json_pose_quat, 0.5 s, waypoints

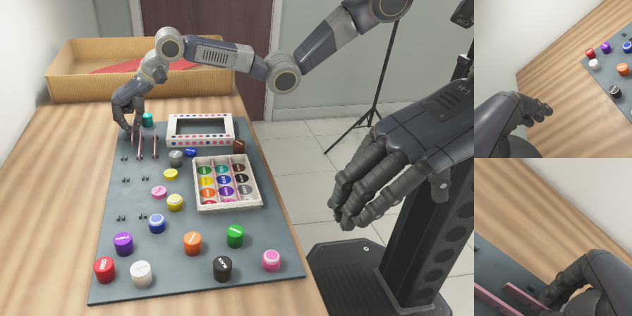R 711 -201 31, 0 0 -100, 100 3 0, 0, tips 15 39 125, 24 54 127, 7 54 126, -10 40 66, -22 39 59. L 375 389 260, 0 0 -100, -100 0 0, 96, tips 15 12 123, 21 -106 124, 4 -106 125, -13 -107 122, -28 -104 102. Base. Camera 591 648 513, -15 -80 -57, -99 17 3
{"right": {"position": [0.711, -0.201, 0.031], "rotation": [0.001, -0.698, -0.716, 0.000], "gripper": 0.000, "thumb": [0.015, 0.039, 0.125], "index": [0.024, 0.054, 0.127], "middle": [0.007, 0.054, 0.126], "ring": [-0.010, 0.040, 0.066], "little": [-0.022, 0.039, 0.059]}, "left": {"position": [0.375, 0.389, 0.260], "rotation": [0.001, 0.707, -0.707, 0.000], "gripper": 0.096, "thumb": [0.015, 0.012, 0.123], "index": [0.021, -0.106, 0.124], "middle": [0.004, -0.106, 0.125], "ring": [-0.013, -0.107, 0.122], "little": [-0.028, -0.104, 0.102]}, "base": [0.000, 0.000, 0.000]}

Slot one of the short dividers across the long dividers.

{"right": {"position": [0.708, -0.198, 0.063], "rotation": [0.002, -0.688, -0.725, 0.002], "thumb": [0.017, 0.055, 0.118], "index": [0.022, 0.047, 0.122], "middle": [0.005, 0.047, 0.121], "ring": [-0.010, 0.040, 0.061], "little": [-0.021, 0.039, 0.056]}}
